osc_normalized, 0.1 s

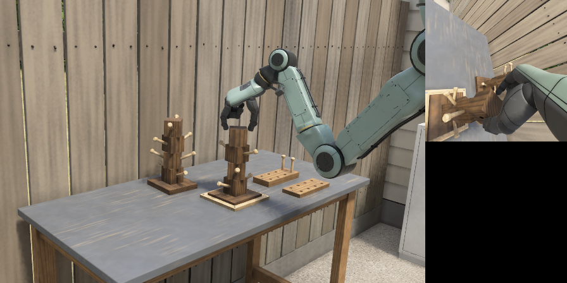R 667 126 258, 27 -19 -94, 58 82 0, 41, tips 20 15 149, 19 97 150, 8 53 89, -13 48 79. Camera -493 1048 569, 79 -56 -24, -57 -82 4

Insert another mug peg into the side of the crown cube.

[0.036, -0.080, 0.058, -0.008, -0.022, 0.021, 0.55, 0.000, 0.021, 0.000, 0.003, -0.023, 0.000, 0.000, 0.000, 0.000, 0.000, 0.000, 0.000]
